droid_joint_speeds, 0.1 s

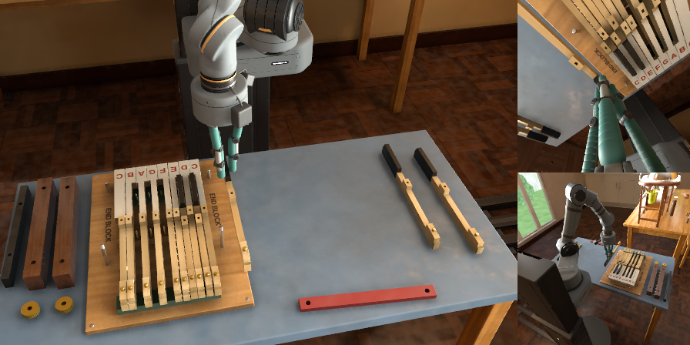R joints -31 64 17 130 -10 38 -43, 421 -67 126, -1 0 -100, 0 -100 0, 17. Torso joints 717. Base. Camera 1219 -151 840, -72 14 -67, 19 98 0

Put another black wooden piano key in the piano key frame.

[0.50, 0.05, 0.21, -0.36, -0.04, 0.17, -0.60, 0.91, 0.001, 0.000, 0.000, 0.00]
